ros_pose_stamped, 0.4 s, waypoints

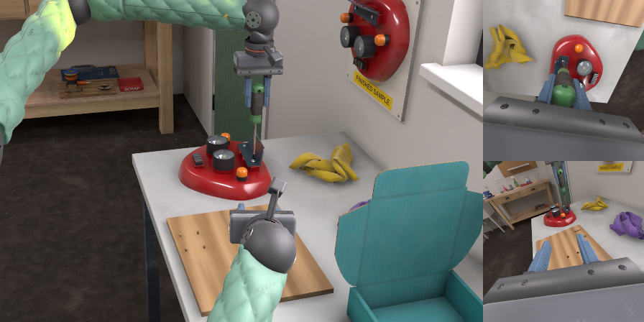R 669 209 963, -16 95 -26, 99 16 -1, 50. L 620 643 1000, 1 -3 -100, -95 -32 0, 32. Camera 741 -808 1608, -9 88 -47, 99 12 4
right_pose: {position: {x: 0.6687, y: 0.2092, z: 0.9633}, orientation: {x: -0.516, y: -0.605, z: -0.390, w: 0.464}}
right_gripper: {position: 0.0500}
left_pose: {position: {x: 0.6204, y: 0.6431, z: 1.0005}, orientation: {x: 0.812, y: -0.584, z: 0.012, w: 0.008}}
left_gripper: {position: 0.0317}

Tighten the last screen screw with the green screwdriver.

right_pose: {position: {x: 0.6685, y: 0.2092, z: 0.9632}, orientation: {x: -0.516, y: -0.605, z: -0.390, w: 0.464}}
left_pose: {position: {x: 0.6203, y: 0.6442, z: 1.0010}, orientation: {x: 0.979, y: -0.202, z: 0.016, w: 0.003}}
left_gripper: {position: 0.0001}
